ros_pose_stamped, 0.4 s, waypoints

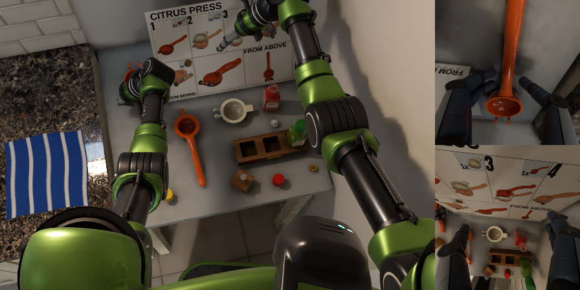R 745 26 241, 21 8 -97, 42 -91 1, 126, tips 0 -75 146, 12 74 147, -12 74 147. L 640 333 30, 18 4 -98, -26 97 -1, 38, tips 0 28 146, 12 -27 146, -12 -27 146. Base. Camera 50 69 1347, 33 2 -94, 5 -100 0
right_pose: {position: {x: 0.7452, y: 0.0262, z: 0.2415}, orientation: {x: -0.969, y: -0.216, z: -0.114, w: 0.018}}
right_gripper: {position: 0.1261}
right_thumb: {thumb_x: 0.0000, thumb_y: -0.0749, thumb_z: 0.1456}
right_index: {index_x: 0.0115, index_y: 0.0736, index_z: 0.1467}
right_middle: {middle_x: -0.0115, middle_y: 0.0736, middle_z: 0.1467}
left_pose: {position: {x: 0.6398, y: 0.3332, z: 0.0299}, orientation: {x: -0.131, y: 0.987, z: 0.010, w: 0.094}}
left_gripper: {position: 0.0378}
left_thumb: {thumb_x: 0.0000, thumb_y: 0.0281, thumb_z: 0.1456}
left_index: {index_x: 0.0115, index_y: -0.0269, index_z: 0.1465}
left_middle: {middle_x: -0.0115, middle_y: -0.0269, middle_z: 0.1465}
base: {forward: 0.0000, left: 0.0000, turn_left: 0.000}

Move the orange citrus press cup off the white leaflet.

right_pose: {position: {x: 0.7455, y: 0.0262, z: 0.2414}, orientation: {x: -0.969, y: -0.217, z: -0.115, w: 0.018}}
left_pose: {position: {x: 0.6397, y: 0.3331, z: 0.0299}, orientation: {x: -0.131, y: 0.987, z: 0.010, w: 0.094}}
left_gripper: {position: 0.0265}
left_thumb: {thumb_x: 0.0000, thumb_y: 0.0212, thumb_z: 0.1456}
left_index: {index_x: 0.0115, index_y: -0.0204, index_z: 0.1465}
left_middle: {middle_x: -0.0115, middle_y: -0.0204, middle_z: 0.1465}
base: {forward: 0.0002, left: 0.0000, turn_left: 0.000}
